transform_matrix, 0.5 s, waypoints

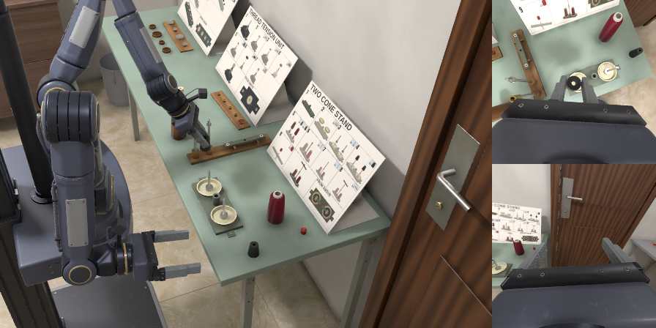R 226 -446 362, 98 -13 -11, -10 -97 24, 110. L 444 64 205, 49 -21 -85, -41 -91 -1, 29. Base. Camera 15 -1174 1302, 31 67 -67, 92 -39 4
right matrix: 0.140 -0.102 0.985 0.226 0.226 -0.965 -0.132 -0.446 0.964 0.241 -0.112 0.362; gripper: 0.110
left matrix: 0.771 -0.411 0.486 0.444 -0.353 -0.912 -0.210 0.064 0.529 -0.009 -0.848 0.205; gripper: 0.029
base: 0.000 0.000 0.000

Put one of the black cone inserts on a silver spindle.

right matrix: 0.139 -0.102 0.985 0.227 0.226 -0.965 -0.132 -0.446 0.964 0.241 -0.111 0.361
left matrix: 0.734 -0.495 0.465 0.446 -0.423 -0.869 -0.257 0.037 0.532 -0.008 -0.847 0.150; gripper: 0.020
